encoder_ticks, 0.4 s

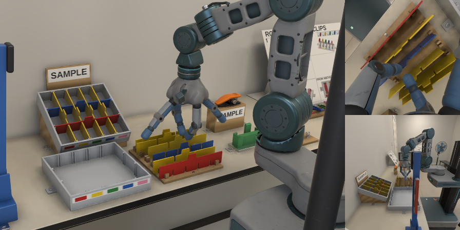R joints 2 -28 -6 131 0 55 25, 463 104 91, 0 0 -100, 100 -1 0, 9, tips 0 -14 158, 124 0 138, 0 14 158, -124 0 138. Torso joints 510. Camera -513 776 636, 78 -50 -39, -52 -85 5
2076,1734,1977,3540,2050,2676,2337,9,0,-14,158,124,0,138,0,14,158,-124,0,138,510

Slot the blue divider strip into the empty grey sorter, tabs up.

2075,1734,2000,3559,2050,2634,2336,9,0,-14,158,124,0,138,0,14,158,-124,0,138,510
